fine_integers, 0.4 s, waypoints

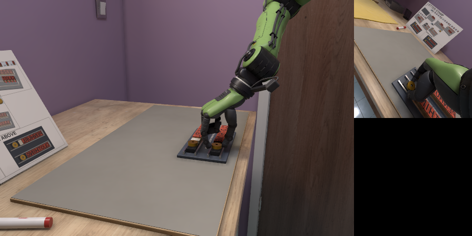R 280 -442 44, 0 -1 -100, 77 -63 0, 14, tips 14 26 124, 15 67 125, 7 43 69, -10 41 61. Base. Camera 847 -32 320, -69 -67 -29, -70 72 0
27986,-44194,4387,28342,13433,-65,1434,1425,2609,12389,1507,6739,12507,662,4346,6892,-997,4063,6127,0,0,0

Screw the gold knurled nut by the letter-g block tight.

27948,-44203,4338,26461,16879,-313,0,1771,5211,11589,1900,4251,11632,669,4319,7012,-996,4048,6188,2,-2,0
